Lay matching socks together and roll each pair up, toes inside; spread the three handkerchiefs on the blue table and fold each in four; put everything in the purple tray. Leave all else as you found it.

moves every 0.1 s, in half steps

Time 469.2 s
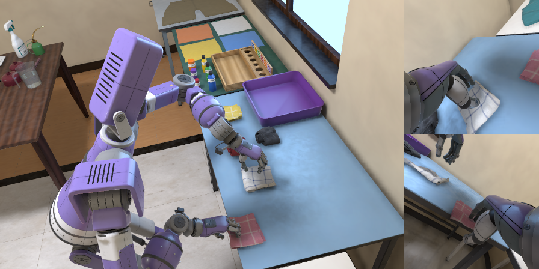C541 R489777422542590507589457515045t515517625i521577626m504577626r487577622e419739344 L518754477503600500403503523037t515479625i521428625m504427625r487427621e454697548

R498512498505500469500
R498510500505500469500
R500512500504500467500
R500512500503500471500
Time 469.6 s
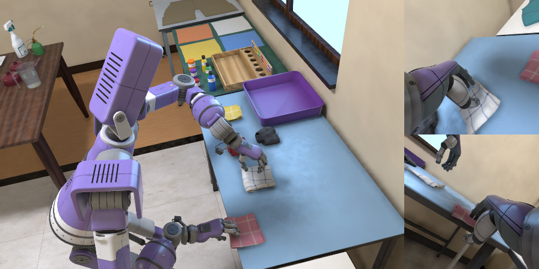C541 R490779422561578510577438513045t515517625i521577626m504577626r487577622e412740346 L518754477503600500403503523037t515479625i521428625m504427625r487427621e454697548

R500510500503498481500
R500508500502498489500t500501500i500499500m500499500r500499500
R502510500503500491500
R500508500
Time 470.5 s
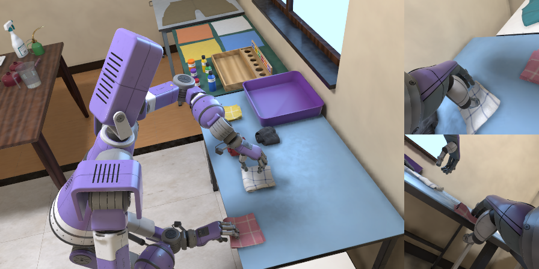C541 R490782422568572512571431512044t515518625i521577625m504577625r487577622e410741347 L518754477503600500403503523037t515479625i521428625m504427625r487427621e454697548

R500500500i500499500m500499500
hold
R502502500
R502508500
R500510500m500498500
Ri500498500
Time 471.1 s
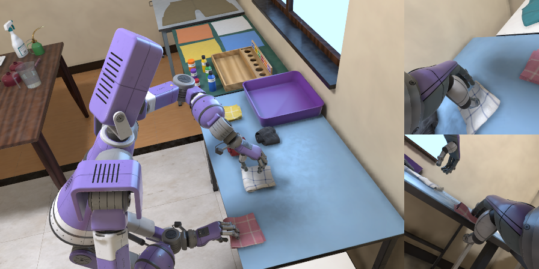C541 R490782422568572512571431512045t515518625i521577625m504578625r487577622e410741348 L518754477503600500403503523037t515479625i521428625m504427625r487427621e454697548

R500506500
R500504500498500500500
R496504499i500497500m500496500
R494506499i500497500
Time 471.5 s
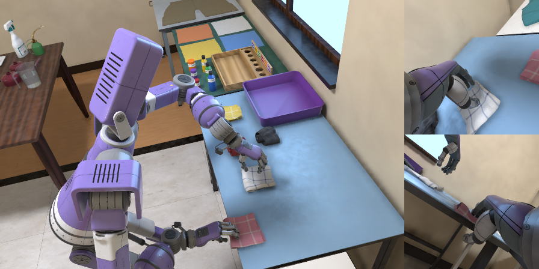C541 R490782422569571511570430513045t515518625i521578625m504578626r487577622e409741348 L518754477503600500403503523037t515479625i521428625m504427625r487427621e454697548

R491506497i500496500
R489506498
R489506498m500495499
R492506499i500495500
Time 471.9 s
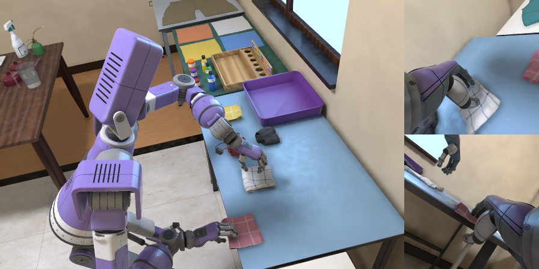C541 R488782422569571511570430512045t515518625i521578626m504578626r487577622e409741347 L518754477503600500403503523037t515479625i521428625m504427625r487427621e454697548

Rm500494499
hold
hold
R500504500502500500500t500501499i500496499m500498499r500496500
R502502500502500498500t501507499i500494499m500497499r500494500
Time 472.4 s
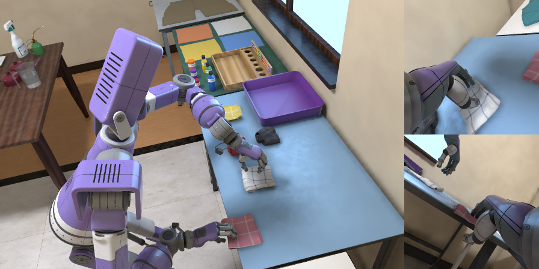C541 R488782422570571512570429512043t515518624i521576626m504577625r487575622e408741347 L518754477503600500403503523037t515479625i521428625m504427625r487427621e454697548

R504502499501500496500t500502500i500496500m500497500r500498500
R504500501501500496500t500503500i500495500m500496500r500494500
R504500501501500496500t500503500i500495500m500496500
R506498501501500496500i500494500m500493500r500494500
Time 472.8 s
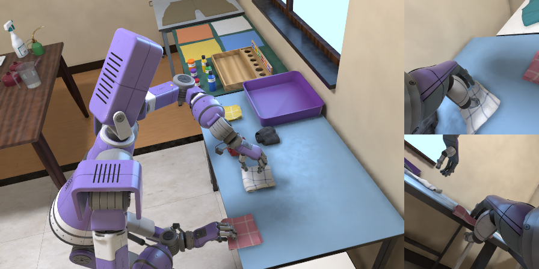C541 R489781422572568512567427511035t515523624i521572626m504573625r487570622e408741348 L518754477503600500403503523037t515479625i521428625m504427625r487427621e454697548

R506498501t500503500i500494500m500495500r500495499
R504498501t499503500i500494499m500495500r500494499
R504498501500500502500i500494499m500495500r500496500
R504498501t500503500i500494500m500495500r500495500
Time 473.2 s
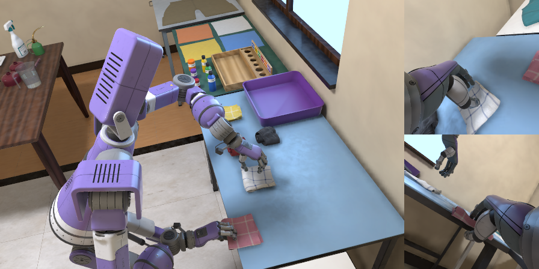C541 R490780422573568512567426511027t515526624i521568625m504568625r487565622e409741348 L518754477503600500403503523037t515479625i521428625m504427625r487427621e454697548

R504498501t500503500m500495500
R502498500501500504500t500506500i500495500m500495500r500495500
R502498500499500506500t500504500i500493499m500495500
R502496502499498508500t500504501i500493500m500495500r500495500
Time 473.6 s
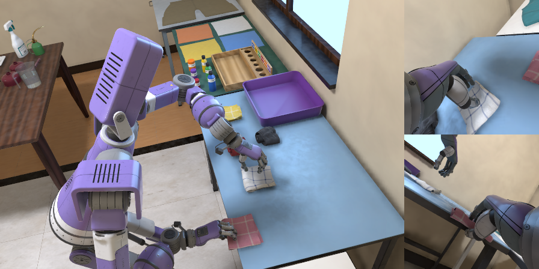C541 R490779422571569512568428511016t515531624i521562626m504563626r487560622e409741347 L518754477503600500403503523037t515479625i521428625m504427625r487427621e454697548

R504496501497498509500t500503500m500494499
R502494502497500509500t500504500i500494499m500494499
R502494500499500506500t500506500m500495500
R502494500499500506500t501509498i499492498m500497499r500495500
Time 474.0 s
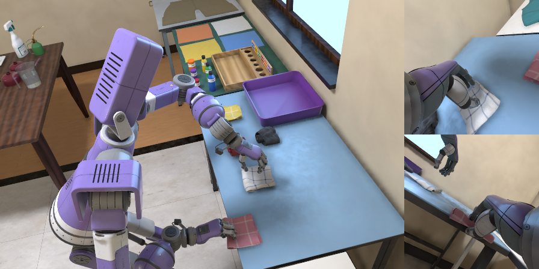C541 R491778422567573512572432512007t515535625i522557626m504558626r487557622e410741347 L518754477503600500403503523037t515479625i521428625m504427625r487427621e454697548

R502492500499500506500t502520492i499486495m500495497r500495500
R502492500t504530486i498480492m501491495r500494500
R502494500499500504500
R502498500499500504500
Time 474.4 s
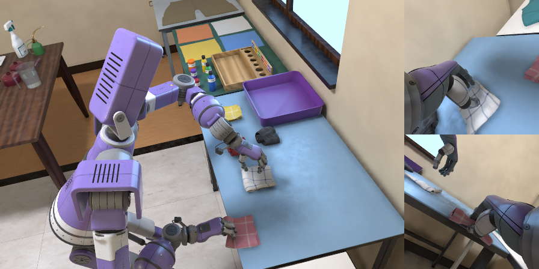C541 R491776422565575511574434513000t515541623i520556626m505556624r487551622e410740346 L518754477503600500403503523037t515479625i521428625m504427625r487427621e454697548

R500500500t504525488
R500502500500500502500i499479491
Rm500491496
Rr500499499
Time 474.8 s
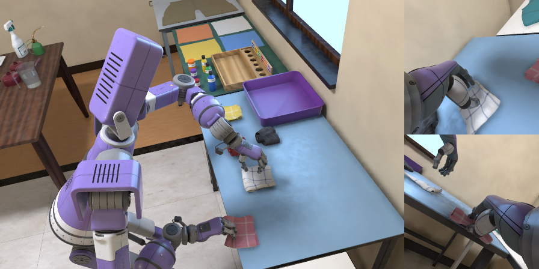C541 R491776422564576512575435513000t517541623i526554626m505556625r487551622e410740346 L518754477503600500403503523037t515479625i521428625m504427625r487427621e454697548

hold
Rt502526487i494482492r500499500
hold
hold
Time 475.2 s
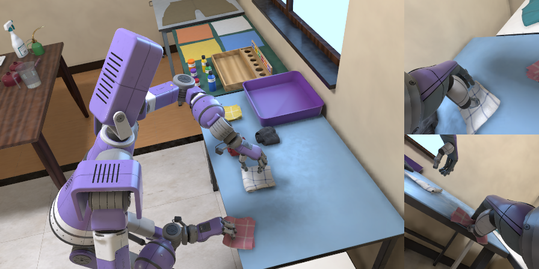C541 R491776422564576512575435513000t515543622i516556626m504555624r487550622e410740346 L518754477503600500403503523037t515479625i521428625m504427625r487427621e454697548

Rt504524488i503479491m500492497
hold
Rr500499500
Ri499478490
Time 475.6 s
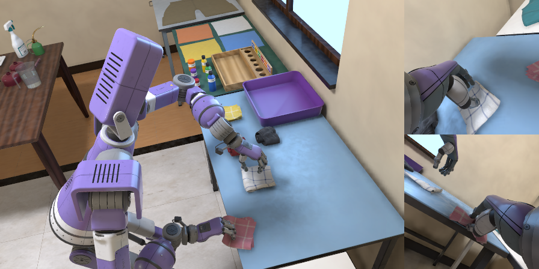C541 R491776422564576511575435513000t518544622i522556626m504552623r487549622e410740346 L518754477503600500403503523037t515479625i521428625m504427625r487427621e454697548

R500500500
hold
hold
hold
R502494500500500502500t502521490i501479491
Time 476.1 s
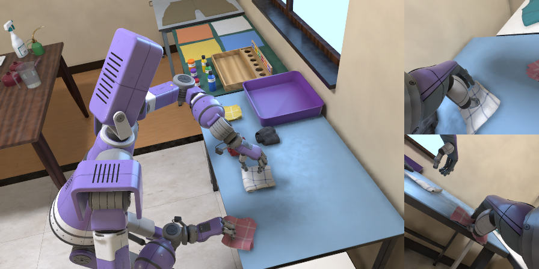C541 R491776422564576512575435513000t516544622i518557626m503552623r487549622e410740346 L518754477503600500403503523037t515479625i521428625m504427625r487427621e454697548

R506488501499500504500t501516493i501482493m501497499
R511476502499500504500t500513495i500484494m501498499
R515468503497500507500t499510496i497486495m501499500
R519462503498500511500t500509497i499486495
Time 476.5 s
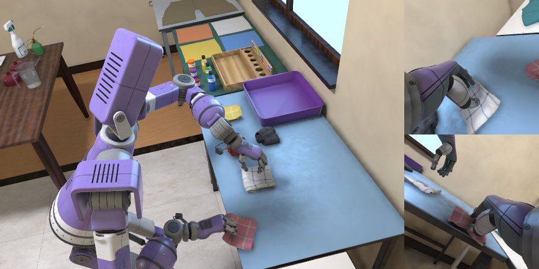C541 R493772422561578511577438513000t517544622i522557627m504552624r487549622e412740345 L518754477503600500403503523037t515479625i521428625m504427625r487427621e454697548

R521462504498500513500t499507498i499487496m500499500
R523462504498500513500i498488496r500499500e538500499
R525464506498500513500t499507498e543500502
R527464505498500513500e544500506
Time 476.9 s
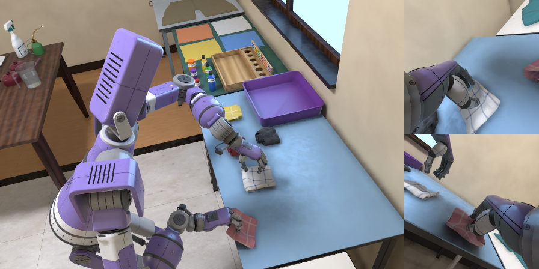C541 R497765423554584510582445514000t517543623i522556627m504552624r487548622e420740345 L518754477503600500403503523037t515479625i521428625m504427625r487427621e454697548

R527464505498500511500t499507498e543500511
R529466505498500513500
R529466505498500513500r500499500
R527466505498500513500
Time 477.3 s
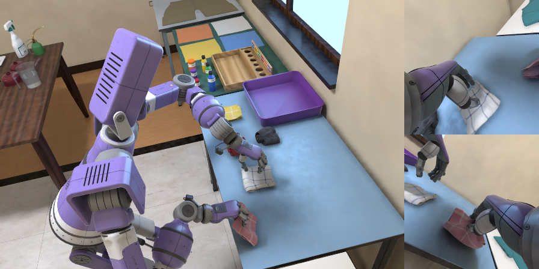C541 R503758424547588508587453515000t517543623i521556627m504552624r487548622e429740348 L518754477503600500403503523037t515479625i521428625m504427625r487427621e454697548

R527464505498500513500
R527464505498500513500
R528464507498500513500t500506497
R527466505498500513500
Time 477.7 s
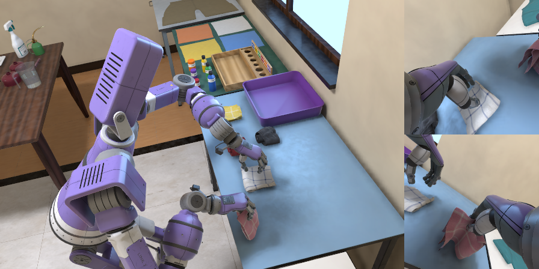C541 R507752425540592507590460516000t517543623i521556627m504552624r487547622e439739352 L518754477503600500403503523037t515479625i521428625m504427625r487427621e454697548

R529466505496500513500
R529468505496500513500
R530468507498500513500
R532468507498500513500e553482523
